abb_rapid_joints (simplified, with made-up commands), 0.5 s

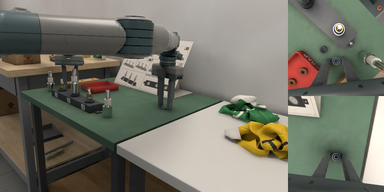R joints 90 35 -94 67 91 -86 -149, 749 -307 17, 0 0 -100, 2 -100 0, 40. L joints 98 36 -104 112 92 -79 130, 554 151 17, 0 0 -100, -81 59 0, 39. Torso joints 585. Base. Camera 47 -940 323, 65 71 -28, 74 -67 4
T_ROB_R: MoveAbsJ [90.2,34.8,-93.9,66.9,91.4,-86.1,-149.1], v10, fine, tool0;
T_ROB_R: g_MoveTo 39.5;
T_ROB_L: MoveAbsJ [98.0,35.6,-104.4,112.1,92.1,-78.5,129.7], v10, fine, tool0;
T_ROB_L: g_MoveTo 39.4;
Set_torso [584.7];
Set_base [0.0,0.0,0.0];

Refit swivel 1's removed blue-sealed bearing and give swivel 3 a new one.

T_ROB_R: MoveAbsJ [89.9,34.7,-93.9,66.8,91.3,-86.0,-149.1], v10, fine, tool0;
T_ROB_R: g_MoveTo 0.0;
T_ROB_L: MoveAbsJ [97.7,35.5,-104.5,112.1,91.8,-78.4,129.8], v10, fine, tool0;
T_ROB_L: g_MoveTo 0.4;
Set_base [0.0,-0.1,0.0];
